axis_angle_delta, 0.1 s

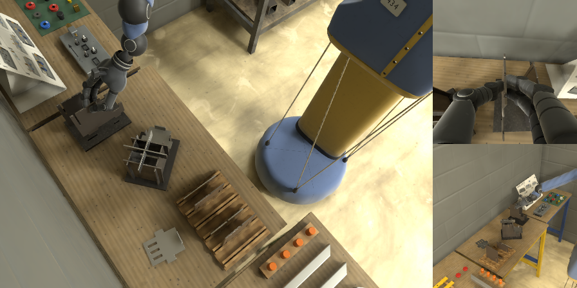R 865 -558 193, 69 -12 -71, -14 -99 3, 0, tips 0 -11 176, 15 9 178, -15 10 178. Base. Camera 1037 77 1187, -34 -24 -91, -70 71 8

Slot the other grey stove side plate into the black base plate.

position: 1.1 -0.1 -1.3; rotation: -0.26 0.14 -0.96 1.3; thumb: 0.0 2.1 -1.1; index: 0.0 -1.9 -1.0; middle: 0.0 -1.8 -0.9
base: 0.0 0.0 0.0
